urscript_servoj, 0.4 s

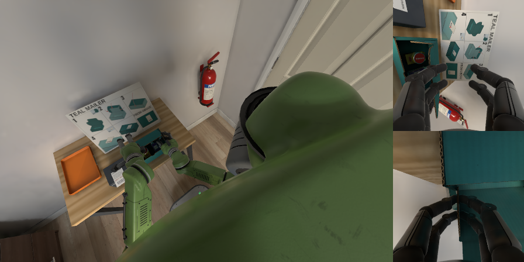R joints -30 -37 29 89 -58 -38 -3, 498 -98 109, 94 -2 -33, 4 100 4, 0, tips 18 -6 146, 18 6 146, -18 6 146, -18 -6 146. L joints -39 -34 35 118 123 84 12, 474 50 254, 85 -1 -53, 53 2 85, 44, tips 19 30 146, 18 -30 147, -18 -30 147, -18 30 146. Torso joints 841. Base. Camera 83 -41 820, 39 -30 -87, -61 -79 0
servoj([-0.5309, -0.6441, 0.5094, 1.5588, -1.0114, -0.6627, -0.0449]) # right
rq_move(255) # right
set_thumb([0.018, -0.006, 0.146]) # right
set_index([0.018, 0.006, 0.146]) # right
set_middle([-0.018, 0.006, 0.146]) # right
set_ring([-0.018, -0.006, 0.146]) # right
servoj([-0.6727, -0.5955, 0.6185, 2.0528, 2.1384, 1.4587, 0.2066]) # left
rq_move(167) # left
set_thumb([0.019, 0.030, 0.146]) # left
set_index([0.018, -0.030, 0.147]) # left
set_middle([-0.018, -0.030, 0.147]) # left
set_ring([-0.018, 0.030, 0.146]) # left
set_torso([0.841])
set_base([0.000, 0.000, 0.0000])

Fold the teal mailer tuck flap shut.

servoj([-0.5269, -0.6400, 0.5069, 1.5551, -1.0149, -0.6576, -0.0420]) # right
set_thumb([0.018, 0.016, 0.132]) # right
set_index([0.018, -0.027, 0.124]) # right
set_middle([-0.018, -0.027, 0.124]) # right
set_ring([-0.018, 0.027, 0.123]) # right
servoj([-0.7211, -0.6223, 0.5440, 2.0411, 2.1027, 1.3807, 0.3270]) # left
set_base([0.000, 0.000, -0.0003])
